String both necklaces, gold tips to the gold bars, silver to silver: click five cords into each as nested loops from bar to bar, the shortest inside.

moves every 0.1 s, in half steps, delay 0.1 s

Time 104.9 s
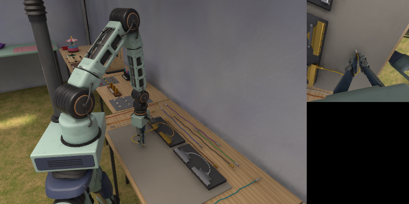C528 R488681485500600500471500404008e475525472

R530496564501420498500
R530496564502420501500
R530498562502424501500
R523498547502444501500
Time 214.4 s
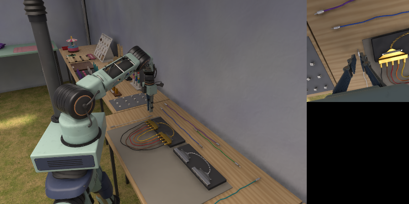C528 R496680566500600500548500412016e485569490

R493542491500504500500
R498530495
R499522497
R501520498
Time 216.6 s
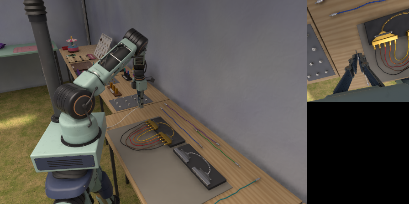C528 R475658554500600501545501411008e481543482

R412408455e464414464
R414410456e463422461
R410408454e460424458
R412410455e458430457
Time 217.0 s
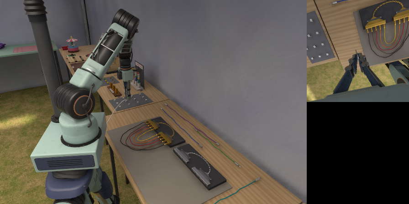C528 R458641546500600501546501411008e473524473

R419414460e458440457
R428424463e461452460
R446444474e472468473
R464464482e483480483
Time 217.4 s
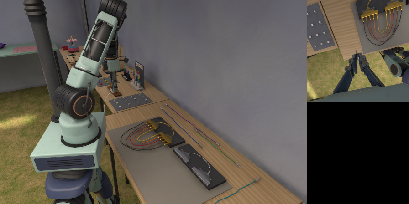C528 R443625538500600501546500411008e464513464

R483484494e494492493
hold
hold
hold
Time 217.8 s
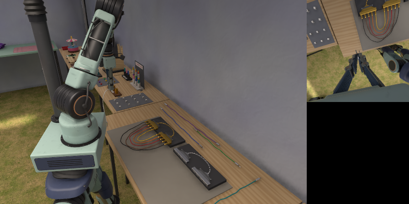C528 R441623537500600500546500411008e464512463

hold
hold
R501490498
R503476497
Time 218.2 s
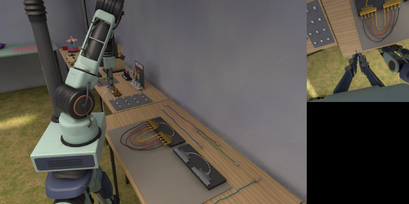C528 R441622537500600500546500411008e463512463

R510462489
R520452482
R530452471
R540456461
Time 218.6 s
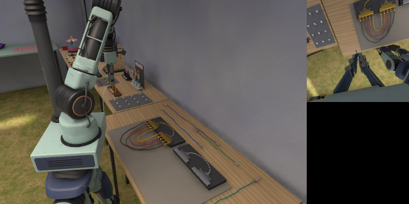C528 R445613533500600500546501411008e462507455

R552472451
R564488442496500501500
R572498433491500501500
R583500424490500503500e509488452
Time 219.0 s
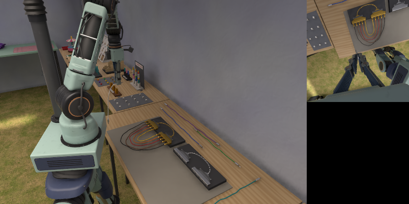C528 R461609518499600497546498411008e461502443

R590502416490500505500e512490451
R598502408489500507500e509492452
R596502412492500505500e505494457
R599502411493500506500
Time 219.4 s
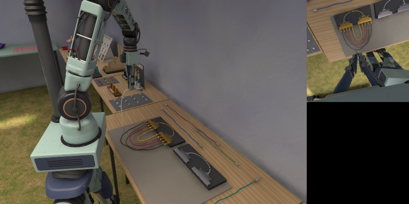C528 R482610499494599492546495411008e463499431

R597500410496500505500
R598502408498500506500
R595504409501500503500
R591508414504500501500
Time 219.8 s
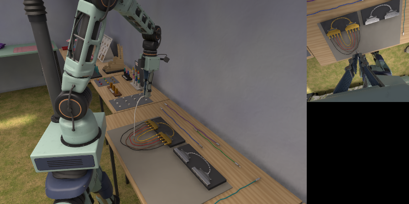C528 R503610478490599492546497411008e464499423

R579520425505500498500
R570536432507500494500
R557546442505500491500
R548546451506500489500
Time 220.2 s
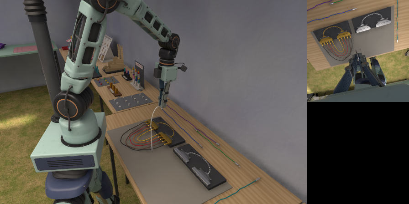C528 R516617465493600496546500411008e467500417

R537538463506500489500
R526528471505500491500
R512522474502500494500
R500526470501500496500
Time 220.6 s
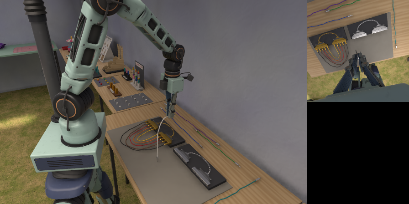C528 R522624458499600500546501411008e469500414

R490542452e504502482
R488562429e514506473
R495574415e526514469
R506580408e540522466
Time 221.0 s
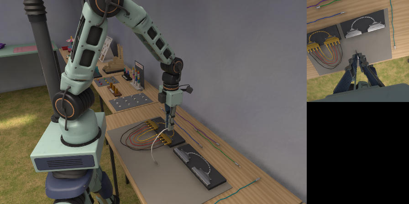C528 R520637444500600501546501411008e472502409

R526578412e555534465
R542582420e570546466
R543598458e585560489
R535612498e595570520
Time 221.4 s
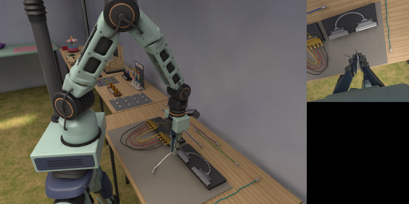C528 R528659428499600501546502411008e488513402

R527612519497500497500e589572541
R522602521
R516574514
R511542510
